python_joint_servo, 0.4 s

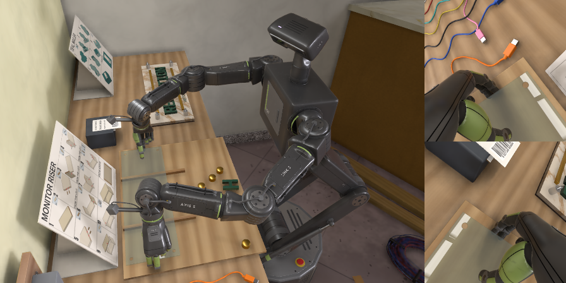R joints 87 6 -85 51 72 -103 132, 598 -70 37, 0 35 -94, 1 -94 -35, 62, tips 15 9 124, 24 86 125, 6 85 125, -10 40 66, -21 39 60. L joints 76 40 -63 60 56 -104 104, 591 379 37, 1 -35 -94, 2 -94 35, 61, tips 15 -9 125, 23 -86 125, 6 -86 125, -10 -40 66, -21 -39 59. Torso joints 330. Base. Camera 548 1005 984, -16 -74 -65, -98 20 1
right.servo_j([1.516, 0.103, -1.485, 0.882, 1.264, -1.794, 2.309])
right.gripper.move(0.062)
right.move_thumb(0.015, 0.009, 0.124)
right.move_index(0.024, 0.086, 0.125)
right.move_middle(0.006, 0.085, 0.125)
right.move_ring(-0.010, 0.040, 0.066)
right.move_little(-0.021, 0.039, 0.060)
left.servo_j([1.331, 0.699, -1.108, 1.048, 0.972, -1.811, 1.819])
left.gripper.move(0.061)
left.move_thumb(0.015, -0.009, 0.125)
left.move_index(0.023, -0.086, 0.125)
left.move_middle(0.006, -0.086, 0.125)
left.move_ring(-0.010, -0.040, 0.066)
left.move_little(-0.021, -0.039, 0.059)
torso.move(0.330)
base.move(0.000, 0.000, 0.000)

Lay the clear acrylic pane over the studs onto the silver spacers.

right.servo_j([1.514, 0.100, -1.483, 0.878, 1.264, -1.789, 2.310])
right.gripper.move(0.060)
right.move_thumb(0.015, 0.010, 0.124)
right.move_index(0.023, 0.083, 0.125)
right.move_middle(0.006, 0.084, 0.125)
left.servo_j([1.329, 0.694, -1.106, 1.048, 0.976, -1.811, 1.822])
left.gripper.move(0.059)
left.move_thumb(0.015, -0.010, 0.124)
left.move_index(0.023, -0.084, 0.125)
left.move_middle(0.006, -0.083, 0.126)
left.move_little(-0.021, -0.039, 0.060)
